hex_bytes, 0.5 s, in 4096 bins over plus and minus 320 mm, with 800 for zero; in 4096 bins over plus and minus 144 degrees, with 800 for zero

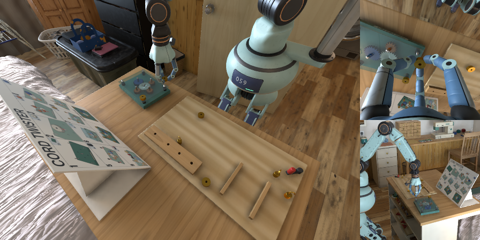R -71 418 568, 0 100 0, 59 0 -80, 19, tips 0 -18 146, 15 8 146, -15 9 146. Base. Camera 1306, -1 78 63, 100 2 0

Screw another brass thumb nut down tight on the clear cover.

7F67E184C7FF802797F80800800800800800800800800800800800800
